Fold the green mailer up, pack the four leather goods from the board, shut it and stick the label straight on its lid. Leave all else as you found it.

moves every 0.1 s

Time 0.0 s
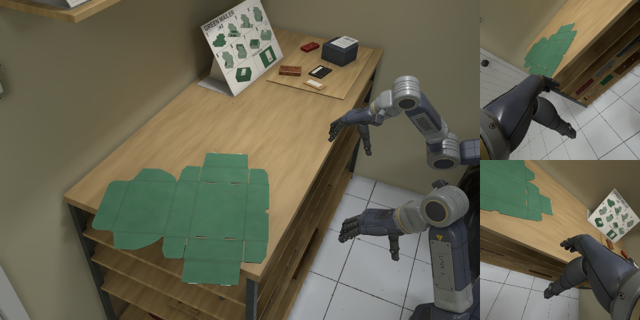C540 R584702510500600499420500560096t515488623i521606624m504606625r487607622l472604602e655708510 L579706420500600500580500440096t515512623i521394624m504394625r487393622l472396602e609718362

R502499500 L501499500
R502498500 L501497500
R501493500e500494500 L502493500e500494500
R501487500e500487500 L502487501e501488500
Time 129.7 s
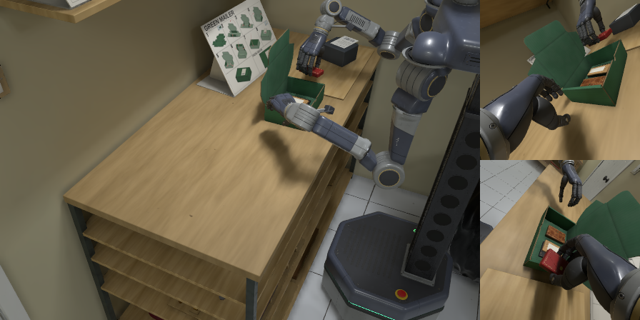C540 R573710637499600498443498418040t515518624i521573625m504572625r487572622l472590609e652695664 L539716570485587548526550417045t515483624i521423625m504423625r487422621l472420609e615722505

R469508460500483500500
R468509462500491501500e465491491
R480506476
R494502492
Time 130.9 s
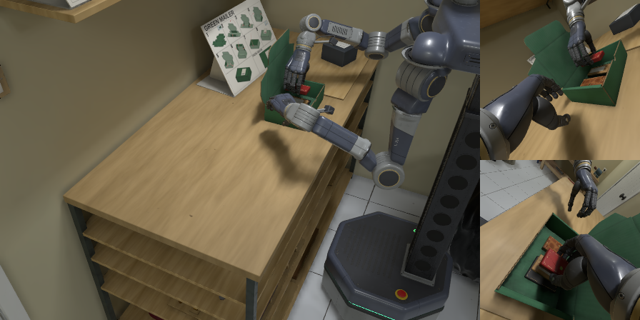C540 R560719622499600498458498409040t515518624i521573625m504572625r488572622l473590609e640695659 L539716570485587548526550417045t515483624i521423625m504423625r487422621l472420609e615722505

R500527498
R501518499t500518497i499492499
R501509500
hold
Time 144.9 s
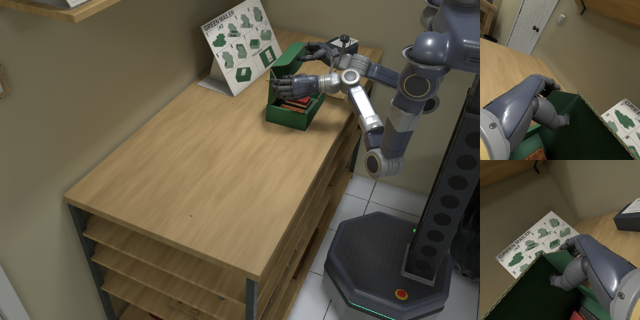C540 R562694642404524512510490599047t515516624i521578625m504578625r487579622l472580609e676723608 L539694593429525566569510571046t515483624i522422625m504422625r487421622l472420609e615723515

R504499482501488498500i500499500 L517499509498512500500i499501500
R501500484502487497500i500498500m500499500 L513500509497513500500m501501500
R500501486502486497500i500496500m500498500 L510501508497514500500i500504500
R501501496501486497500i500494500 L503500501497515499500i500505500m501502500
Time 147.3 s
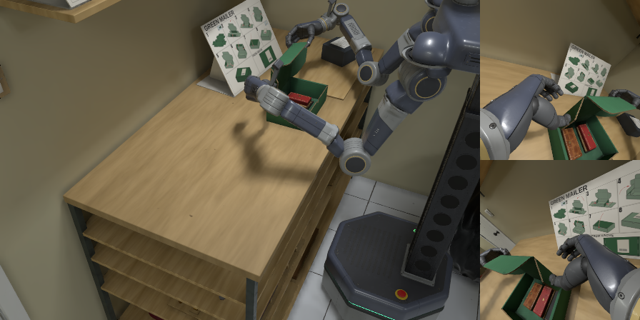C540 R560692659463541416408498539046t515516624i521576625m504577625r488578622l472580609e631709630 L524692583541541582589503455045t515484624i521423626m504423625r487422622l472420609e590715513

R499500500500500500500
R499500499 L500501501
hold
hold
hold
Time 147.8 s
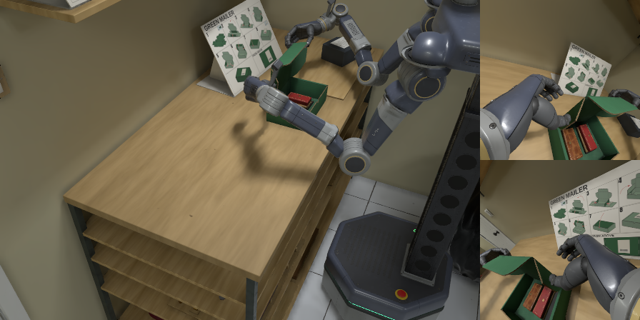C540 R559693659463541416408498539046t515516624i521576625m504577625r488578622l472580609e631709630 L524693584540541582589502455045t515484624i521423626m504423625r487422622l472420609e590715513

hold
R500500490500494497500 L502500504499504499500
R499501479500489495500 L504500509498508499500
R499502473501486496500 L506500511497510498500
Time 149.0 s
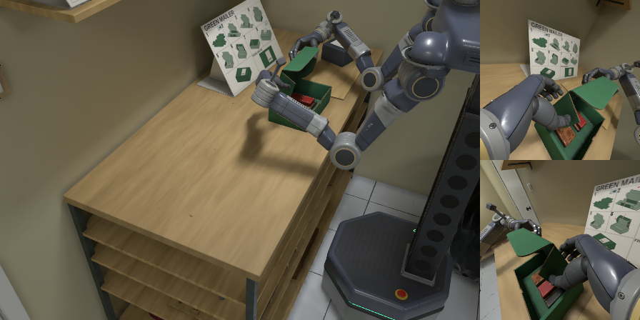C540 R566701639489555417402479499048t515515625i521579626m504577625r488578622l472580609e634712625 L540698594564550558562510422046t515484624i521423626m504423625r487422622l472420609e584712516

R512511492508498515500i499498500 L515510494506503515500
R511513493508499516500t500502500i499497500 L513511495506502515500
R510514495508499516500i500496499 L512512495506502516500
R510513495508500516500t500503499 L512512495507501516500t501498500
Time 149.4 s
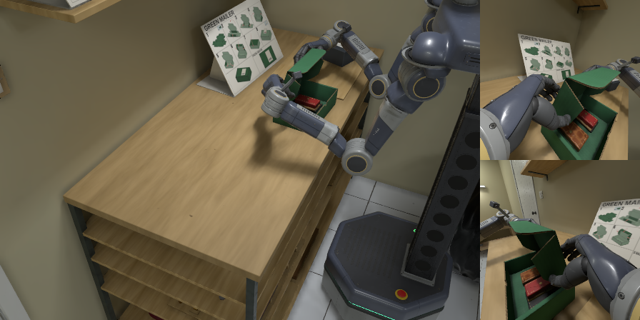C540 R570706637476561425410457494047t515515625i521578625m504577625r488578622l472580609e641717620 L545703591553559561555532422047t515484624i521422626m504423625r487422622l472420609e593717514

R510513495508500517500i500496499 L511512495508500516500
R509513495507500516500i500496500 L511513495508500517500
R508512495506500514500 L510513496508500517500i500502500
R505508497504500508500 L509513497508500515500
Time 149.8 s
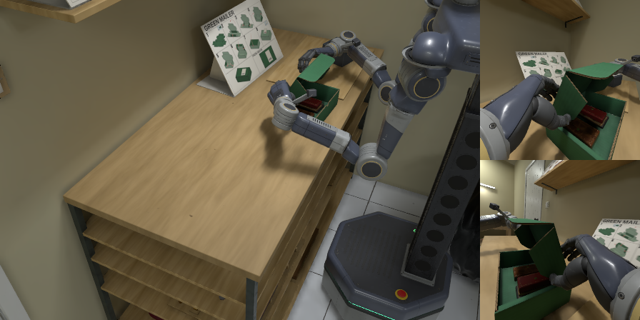C540 R573711635462562431421439489045t515517624i521578625m504577625r488578622l472580609e649720615 L548709590538562569544553428046t515484624i521422626m504423625r487422622l472420609e605721513

L508512497507500513500i500502499
Ri500496500 L505507498504500509500
Rt500501500 Lt500499500i500504499
Ri500499500 Li500506500
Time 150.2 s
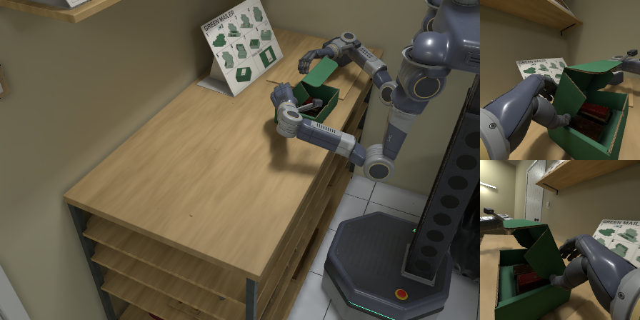C540 R573712635462562432421439488045t515516624i521575625m504577625r488578622l472580609e650720615 L549711589531562572538562431047t515483624i521420625m504423625r487422622l472420609e610722513

Ri500501500
R500500499 Li500507500
R499503499i500502500
R499508499t501503500 Lt499500500i499508500
R499510499
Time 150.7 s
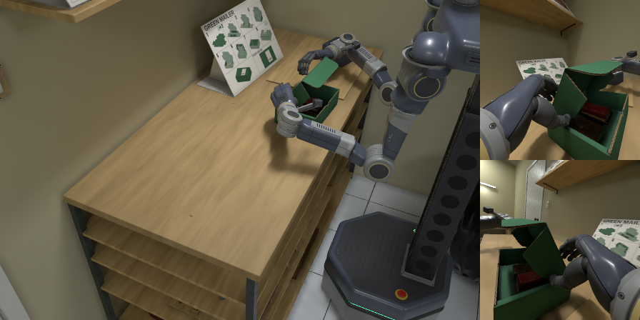C540 R572713635462562432421439488045t515517624i521577625m504577625r488578622l472580609e650720614 L549711589531562572538562431047t515484624i521421625m504423625r487422622l472420609e610722513

R500509499 L502500500500501499500i499508499
R500507499t498499500 L505493498500505500500
Rt496496501 L509484495500508501500t501498500i500507499
R500504498t495494501 L512481492500506501500
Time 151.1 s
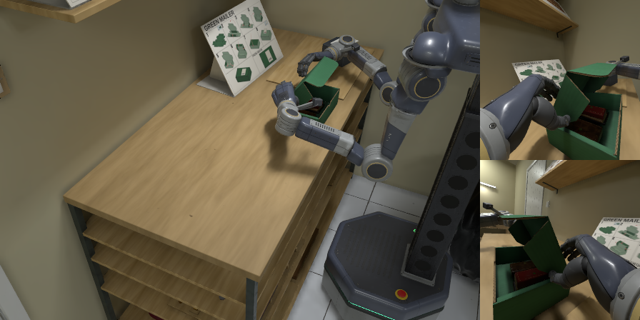C540 R572715635462562432422439489041t519523624i521580626m504577625r488578622l472580609e651720614 L551708588535562570533562429045t514485624i520427625m504423625r487422622l472420609e608721513

Rt493492501 L515484491t502497500i501502500
Rt492491501i500496500 L515493492i501501500
Rt492490501 L513501493t502496500i501499500
Rt491489500i500495499 L510507495i501499500
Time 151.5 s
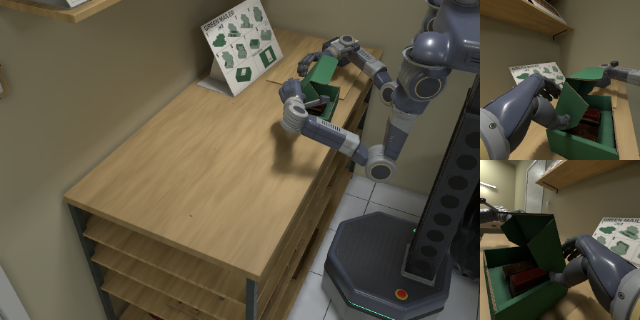C540 R572715635462562432422439489041t518522624i521579626m504577625r488578622l472580609e651721614 L557704585536562570532562428045t514485625i521427625m504423625r487422622l472420609e612722513

Rt491488500 L508511496t502497499i501499500
Rt491487500i500497499 L506513498
Rt490486500i500499500 L504513499i500501500
Rt490485500i500502501 L502509500t501501500i499503500
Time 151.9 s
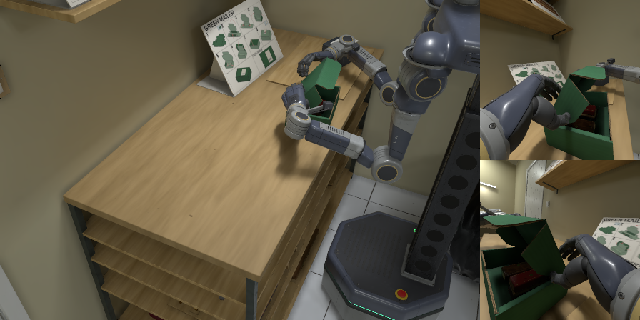C540 R572715635462562432421439488039t517522624i521575625m504577625r488578622l472580609e651720614 L559709583536562570532563429044t516481624i522420625m504423625r487422622l472420609e616723512

Rt490484500 Lt500502501i499505500
Rt489483500 Lt499502501i499507500
Rt489482500 Li499508500
R501505501t488479499i500502500m500502500r500502500l500502500 Lt499501500i499509500
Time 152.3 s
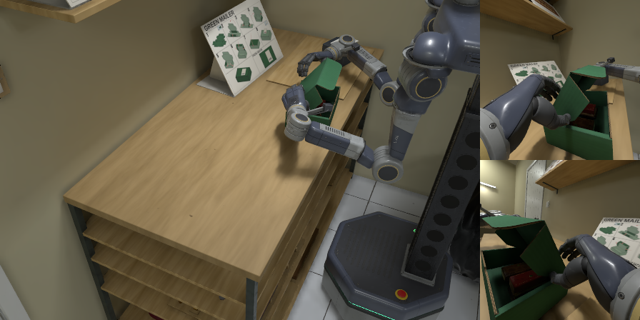C540 R572714635462562431421439489042t517521624i521577626m504577625r488578622l472580609e651720614 L559710583536561570532563429047t516483625i521419626m504423625r487422622l472420609e616723512

R502502505t488478499 L501502503
R504498511t488478498 L501502505i500509499
R509491523t488478498 Li500508499
R512482529
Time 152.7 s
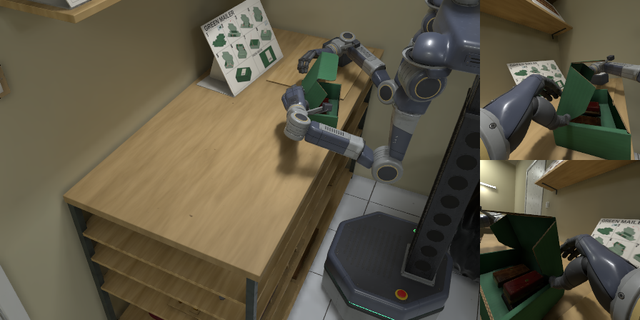C540 R573712640462562432421439488057t510507624i521579626m504579625r488579622l472582609e648720617 L559710584536562570532562429044t515484624i521426625m504423625r487422622l472420609e616723512

R512466518503505494500t498495499
R512451501507510487500t507512501 Li500501500
R513447486508513485500t509515502
R514450476508513485500 Li501499500
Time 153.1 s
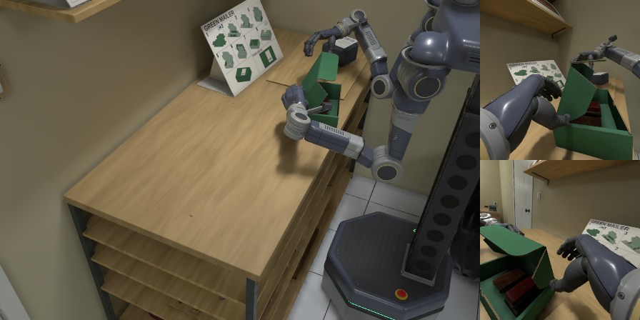C540 R579695642465573441412453495055t512509624i521579626m504579625r488579622l472582609e644717621 L559710584536562570532562428043t515484624i521427625m504423625r487422622l472420609e616723513

R513456467507513485500t503505500e493494513 Li501498500
R510464460507512484500e494492520 Li501497500
R507474455507512485500e491490521
R503482452506511486500t502501500e486486523 Li500498500
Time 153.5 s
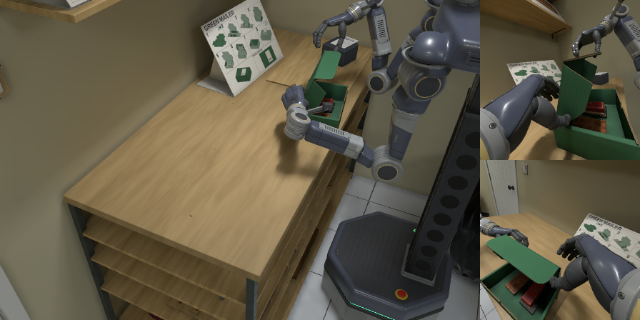C540 R583679627474586457404475508052t512512624i521579626m504579625r488579622l472582609e640714628 L559710584536562570532562428046t515484624i522424625m504423625r487422622l472420609e616723513

R497492452505511487500e485484526 Lt500499500
R491500455505510488500t504504501e485479530
R486507457506510488500t504504500e482472533 Lt501497500
R480516459506511486500t504503500e474466526
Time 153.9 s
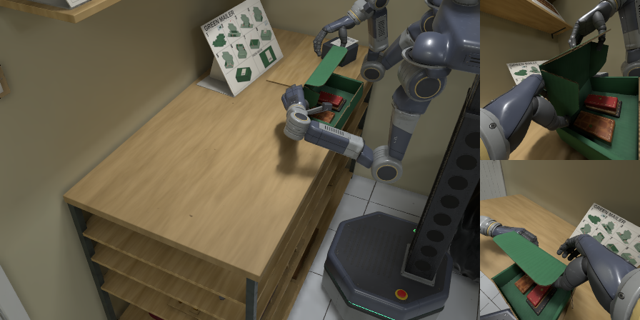C540 R581678610484593467403491520050t514514624i521579626m504579625r488579622l472582609e632704641 L559710584536562570532562428047t514485624i521423625m504423625r487422622l472420609e616723512

R478519465506511487500e471468515
R486513479504506493500e482481505 Lt502496500
R496506492501502498500e496495501 Lt502495500
Rt500501500 Lt501495500
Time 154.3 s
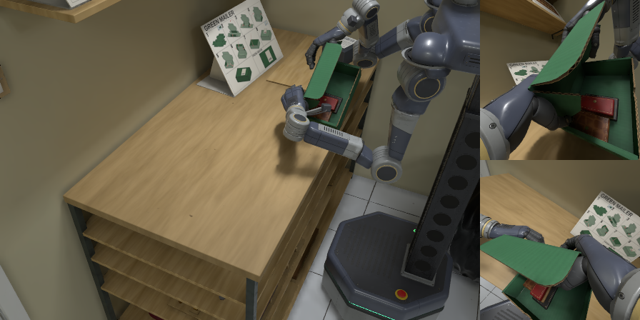C540 R574684598495597474405503532049t517516624i521579626m504579625r488579622l472582609e624695646 L559710584537561570532562429048t515486625i521422625m504423625r487422622l472420609e616723513

Rt499500500
Lt501494500
R501500499
Rt499499500
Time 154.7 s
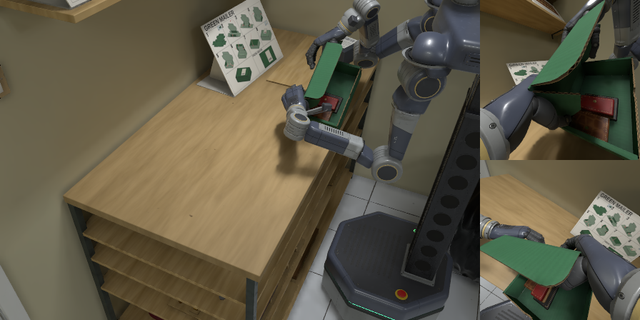C540 R574684599494596474405503532048t516516624i521579626m504579625r488579622l472582609e625695646 L559710584537561570532562428047t515485625i521422625m504423625r487422622l472420609e616723513

Li499502500
Lt500495499
R503501504499500500500t499499501
R505503509496500502500e517509508 L501499500500500501500t500495499
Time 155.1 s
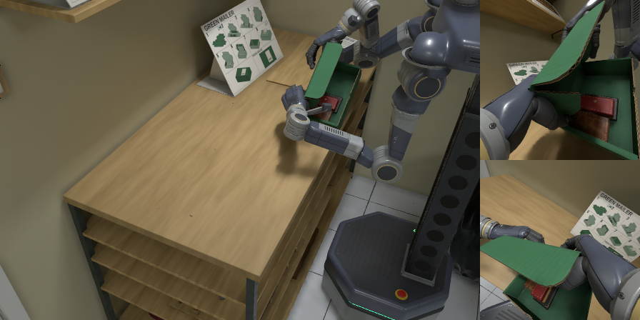C540 R574684599494596474405503532049t516515624i521579626m504579625r488579622l472582609e626696646 L559710584537561570532562428046t516484625i520423625m504423625r487422622l472420609e616723512

R508506516492500504500t499499500e533515513 Lt500495499
R511508522489499505500e545524508
R513510526488499506500
R513512527487500507500 L501499500i501501500
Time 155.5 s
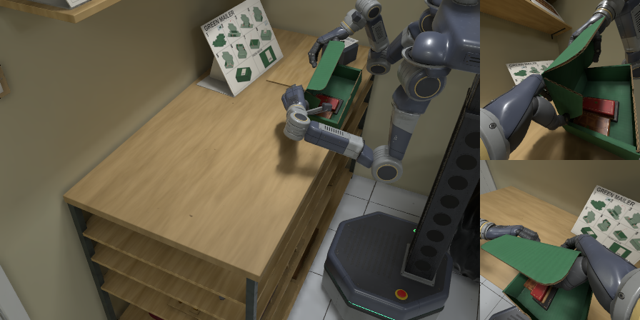C540 R578688608488590459405501531050t515514625i521579626m504579625r488579622l472582609e644706648 L559710584536562570531562428043t515481624i520423625m504423625r487422622l472420609e616723513

R512515527486501508500 Lt500499500i501500500
R512517526486500507500t500501500 Lt500500501
R511517523487500507500 Lt500503501i500499500
R509517521488500506500 Lt500503501
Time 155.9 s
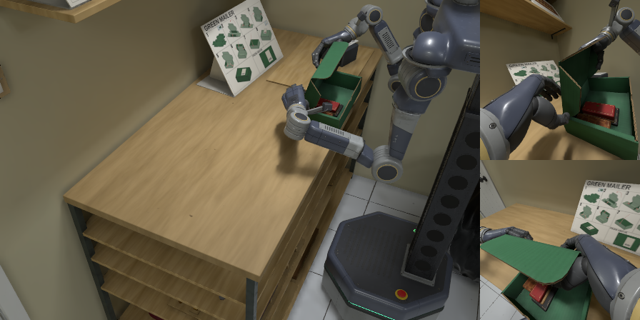C540 R582694618477578441405496532050t515514625i521579626m504579625r488579622l472582609e664719632 L560710584536562570531562428043t515481624i521423625m504423625r487422622l472420609e616723513

R508516518490500506500 Lt500503500
R507514514491500505500
R505512511493500503500t501500500
R504511509494500503500
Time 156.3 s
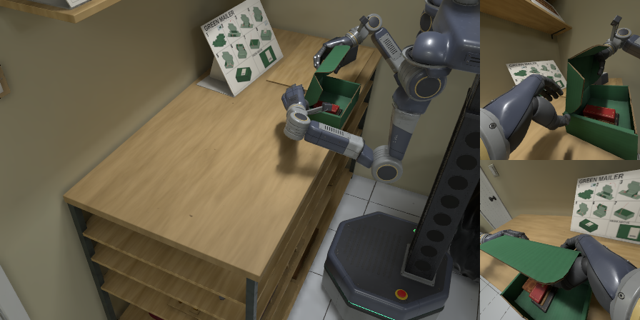C540 R585700625472566431406493532050t515514625i521579626m504579625r488579622l472582609e670722620 L559710584536562570531562428046t515484624i521423625m504423625r487422622l472420609e616723513

R504509506495500502500
R503507505496500501500
R502504503498500501500t500501499
R501503502
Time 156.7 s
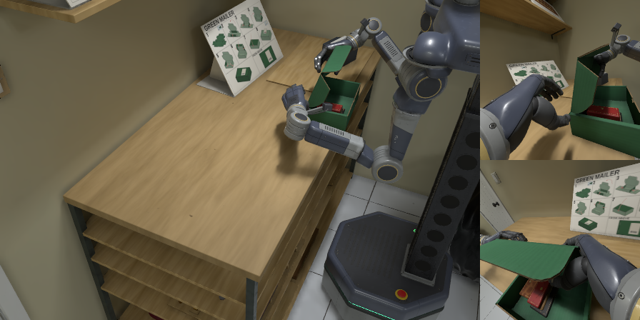C540 R586702627470562428406492533050t515514624i521579626m504579625r488579622l472582609e671723616 L560710584536562570531562428046t515484624i521423625m504423625r487422622l472420609e616723512

hold
hold
Rt499499500
hold
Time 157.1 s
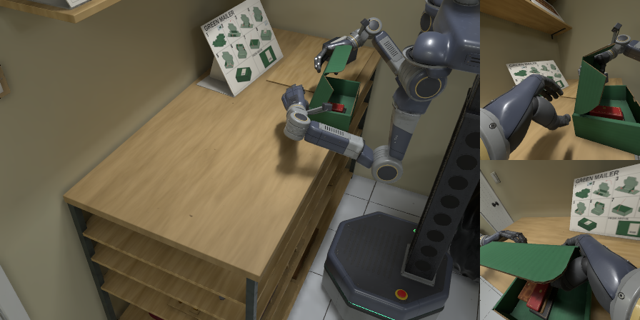C540 R586702627469563428406492533049t515515624i521579626m504579625r488579622l472582609e671723616 L559710584536562570531562428046t515484624i521423625m504423625r487422622l472420609e616723512

R501498503t499499501 L498498493496496502500
R503492509 L496496485491492504500
R508480520 L496494482488490505500
R513470530499500500500 L497494481487489506500
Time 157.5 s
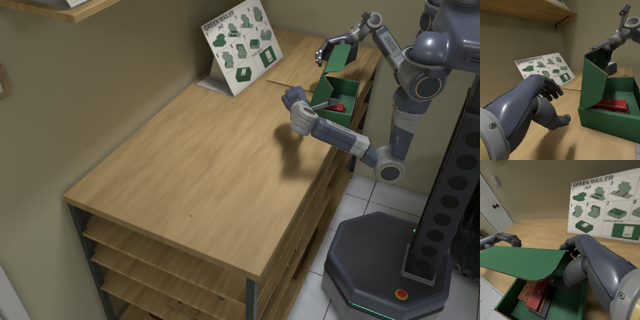C540 R588696633470562428406492533050t515514625i521579626m504579625r488579622l472582609e670722622 L557709578524573564537554424046t515484624i521423625m504423625r487422622l472420609e618723512

R516466536 L497494481487489506500
R517466536e499484547 L497493481488490505500
R519468536 L497493481488490505500
R521473536 L498493481488489506500
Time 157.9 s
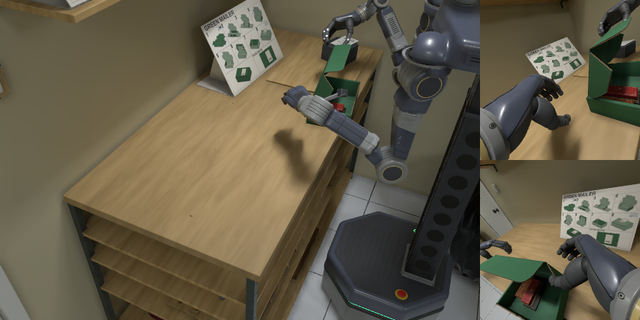C540 R596682650470562427406493533050t515514625i521579626m504579625r488579622l472582609e669715642 L555707569508585552545543422046t515484624i521423625m504423625r487422622l472420609e619723512

R526484529503497502500 L500493481488489506500
R533496519507493504500e518492512 L501492481487490506500
R532502509513488506500e528493508 L502492481487490505500
R527504503518484509500e530491508 L503492482488490505500
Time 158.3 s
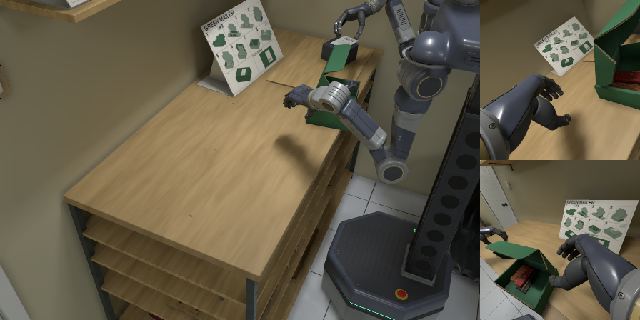C540 R609681657474570433403482519050t515514625i521579626m504579625r488579622l472582609e676711649 L554704560493593535555533423046t515484624i521423625m504423625r487422622l472420609e619723512

R523507499520482510500e530492506 L505491482488490506500
R522509496520482510500e529492503 L505491483488490506500
R521510493520482510500e528493499 L504493488491493504500
R520512490520481510500e520498495
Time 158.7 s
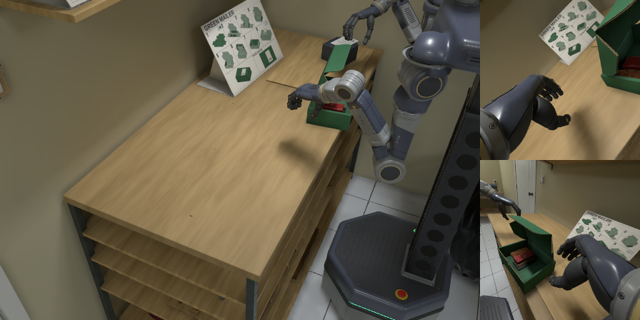C540 R618686656478584451407466485050t515514625i521579626m504579625r488579622l472582609e689707650 L556701554483597520562526426046t515484624i521423625m504423625r487422622l472420609e618723512

R518515487520481510500e508504490
R514516485520481510500
R511517484520482510500
R508518483521482511500
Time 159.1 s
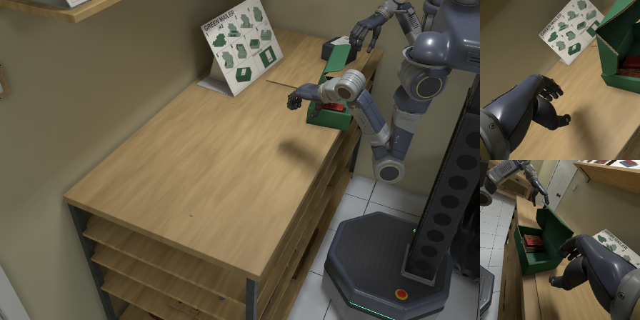C540 R624693652476592469419463454050t515514625i521579626m504579625r488579622l472582609e690710644 L556701554483597519562526426046t515484624i521423625m504423625r487422622l472420609e617723512

R505518482521481511500
R501519482520481510500
R498519482520482510500e498509482
R495518482520482510500e500507482
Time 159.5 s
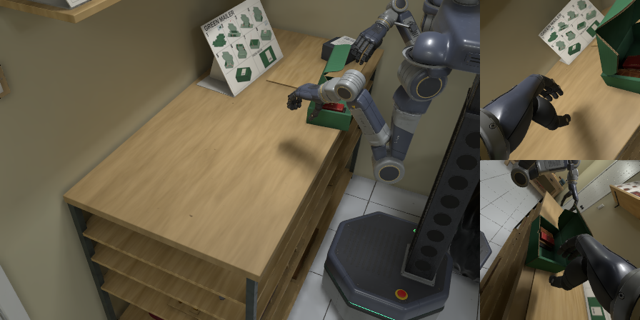C540 R623703644465593493445474421050t515514625i521579626m504579625r488579622l472582609e688715635 L555701554483597520562526426046t515484624i521423625m504423625r487422622l472420609e617723512

R492517483520482510500e497507483
R489517484520482510500e494508482
R483518484517485509500e491508480
R478519483512489506500
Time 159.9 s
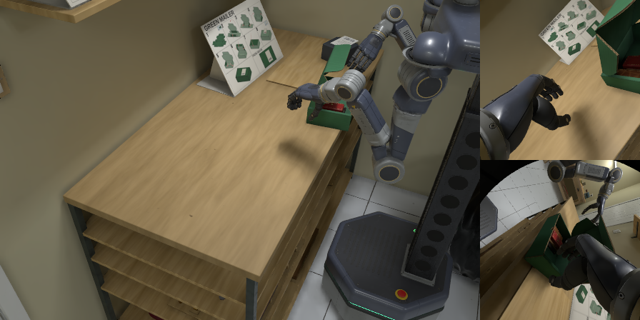C540 R617709639454588507467490406050t515514625i521579626m504579625r488579622l472582609e686719627 L556701554483597520562526426046t515484624i521423625m504423625r487422622l472420609e617723512

R484514488507494503500
R494505495
hold
hold
